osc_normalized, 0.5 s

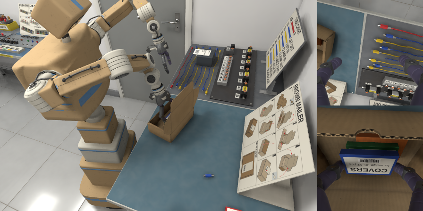R 477 -81 900, 37 -23 -90, 51 86 0, 79, tips 0 -50 146, 0 46 147. L 444 198 1020, 30 -14 -94, 4 99 -13, 97, tips 0 57 146, 0 -56 147. Base. Camera 540 -775 1643, -13 72 -69, 99 11 -8

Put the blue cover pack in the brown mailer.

[-0.001, -0.003, -0.043, 0.000, 0.000, 0.000, -0.02, 0.000, 0.000, 0.000, 0.000, 0.000, 0.000, -0.002, 0.002, 0.001, 0.000, 0.000, 0.000, -0.54, 0.000, 0.000, 0.000, 0.000, 0.000, 0.000, 0.000, 0.000, 0.000]
